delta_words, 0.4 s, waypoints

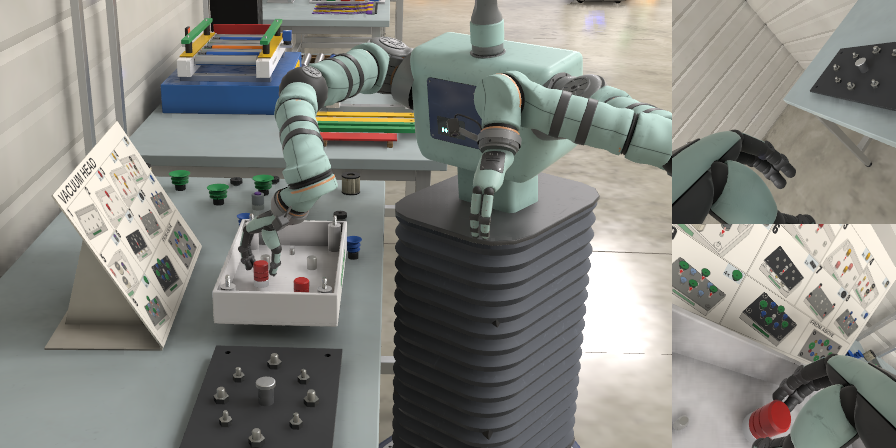R -128 669 1493, 0 100 0, -80 -1 60, 35, tips 13 16 104, 20 64 105, 5 63 105. L 222 532 1336, 0 100 0, 24 0 97, 35, tips 13 -15 104, 20 -63 105, 5 -63 105. Base. Camera 750, 0 37 93, 100 0 0

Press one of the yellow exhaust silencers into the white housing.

R up 13 tipaway 0 open 1t500500500i500500500m500500500 L right 0 open 1t500499500m500499499 B500500501
